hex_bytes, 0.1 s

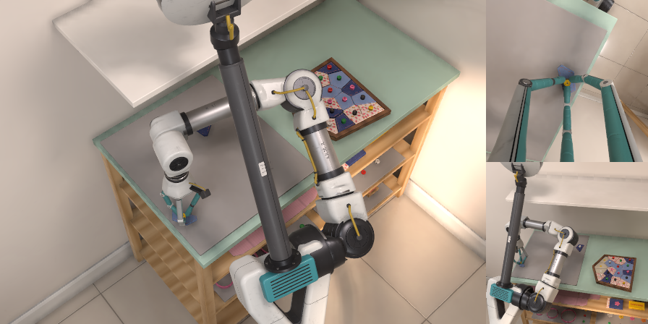R -162 1419 832, 0 100 0, -85 0 -52, 10, tips 0 -11 199, 10 6 199, -11 7 199. Base. Camera 1445, 0 81 58, 100 0 0

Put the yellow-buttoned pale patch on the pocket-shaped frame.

7F98077B0800800800FFF800800800800800800800800800800800800
